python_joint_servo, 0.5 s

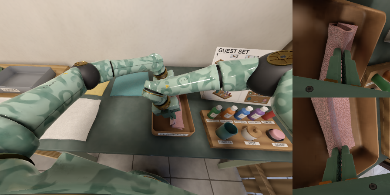R joints 102 -3 -119 91 -125 110 -134, 415 -47 893, 9 -49 -87, 18 -85 50, 4. L joints 81 14 -86 65 109 -67 75, 588 -14 895, 11 -49 -87, 17 -85 50, 4. Torso joints 325. Base. Head 14 52. Camera 144 19 1355, 60 15 -78, 25 -97 0
right.servo_j([1.775, -0.058, -2.078, 1.591, -2.187, 1.920, -2.335])
right.gripper.move(0.004)
left.servo_j([1.411, 0.248, -1.503, 1.132, 1.904, -1.163, 1.311])
left.gripper.move(0.004)
torso.move(0.325)
base.move(0.000, 0.000, 0.000)
head.move(0.250, 0.901)

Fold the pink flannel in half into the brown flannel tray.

right.servo_j([1.702, -0.157, -2.099, 1.471, -2.196, 1.903, -2.325])
right.gripper.move(0.002)
left.servo_j([1.351, 0.319, -1.495, 1.168, 1.878, -1.120, 1.248])
left.gripper.move(0.002)
